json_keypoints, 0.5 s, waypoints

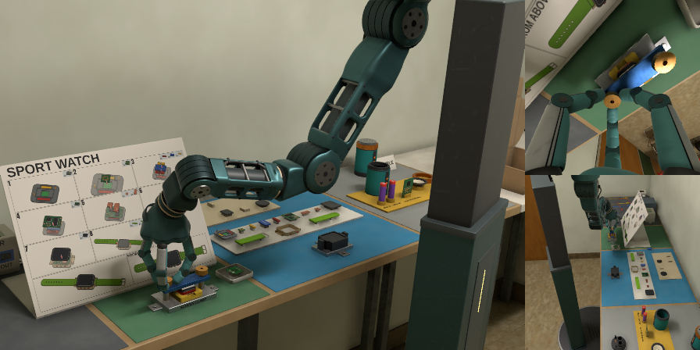R 335 406 57, 0 0 -100, -100 -3 0, 24, tips 0 -21 151, 18 10 151, -16 9 151. Base. Camera -474 1323 694, 51 -80 -32, -83 -56 5
{"arm": {"points": [334.8, 407.0, 177.4, 356.6, 407.1, 57.3, 312.5, 405.7, 57.4], "thumb": [0.0, -21.5, 150.7], "index": [18.0, 10.4, 151.3], "middle": [-16.3, 9.4, 151.3]}, "base": [0.0, 0.0, 0.000]}

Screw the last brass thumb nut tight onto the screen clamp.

{"arm": {"points": [336.1, 406.4, 176.6, 348.8, 407.0, 56.5, 323.1, 403.9, 56.6], "thumb": [0.0, -14.8, 148.3], "index": [7.0, 4.1, 146.2], "middle": [-4.9, 2.7, 145.8]}}
